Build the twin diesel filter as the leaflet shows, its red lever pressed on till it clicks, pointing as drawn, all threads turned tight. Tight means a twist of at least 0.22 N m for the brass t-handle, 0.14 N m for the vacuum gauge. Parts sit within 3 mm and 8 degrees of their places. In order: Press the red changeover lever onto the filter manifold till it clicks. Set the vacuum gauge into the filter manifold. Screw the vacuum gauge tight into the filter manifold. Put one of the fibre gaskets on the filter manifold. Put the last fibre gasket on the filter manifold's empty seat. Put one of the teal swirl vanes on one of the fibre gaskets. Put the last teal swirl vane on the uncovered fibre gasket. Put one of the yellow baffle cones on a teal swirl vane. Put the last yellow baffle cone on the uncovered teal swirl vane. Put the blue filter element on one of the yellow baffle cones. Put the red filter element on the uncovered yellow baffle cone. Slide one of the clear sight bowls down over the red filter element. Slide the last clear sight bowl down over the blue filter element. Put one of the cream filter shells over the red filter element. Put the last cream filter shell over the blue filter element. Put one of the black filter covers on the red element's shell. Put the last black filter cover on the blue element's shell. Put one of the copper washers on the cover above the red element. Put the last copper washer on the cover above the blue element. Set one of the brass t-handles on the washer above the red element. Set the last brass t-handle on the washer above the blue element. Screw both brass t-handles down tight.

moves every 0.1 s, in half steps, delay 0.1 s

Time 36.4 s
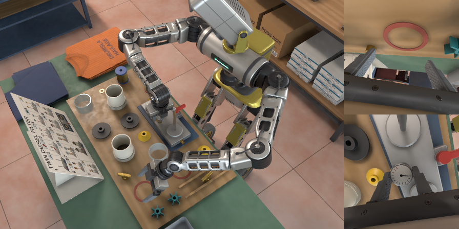C555 R479795444494598519596500528042e448731497 L464802364438577484524500403101e568741370

R500500500498610500500
R500500500500610500500
R500500500500608500500
R500500500500608500500e492496531
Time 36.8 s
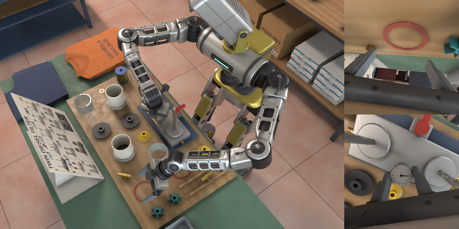C555 R479795444511598515580500441042e447732502 L464802364438577484524500403101e568741370

R500500500500608500500
R500500500500610500500
R500500500500610500500
R500500500500608500500e495494537
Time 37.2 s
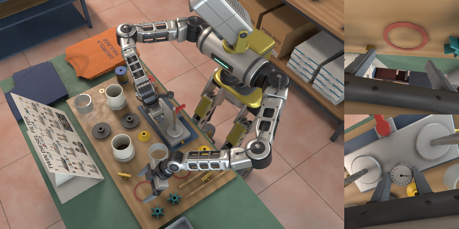C555 R479795444519598502512500401042e445732510 L464802364438577484524500403101e568741370

R500500500500608500500
R500500500500606500500
R500500500500586500500
R500500500500560500500e500492512
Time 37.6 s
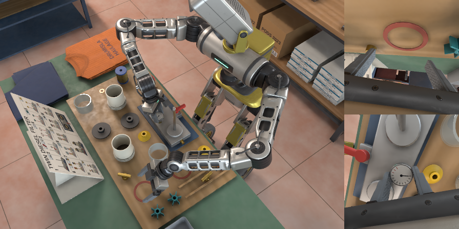C555 R479795444515598489442500419042e444730516 L464802364438577484524500403101e568741370

R500500500500532500500
R500500500500512500500
hold
hold
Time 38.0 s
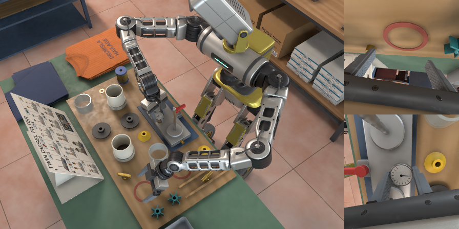C555 R479795444514598487430500428042e444730517 L464802364438577484524500403101e568741370

R500500500500500500511
hold
hold
hold
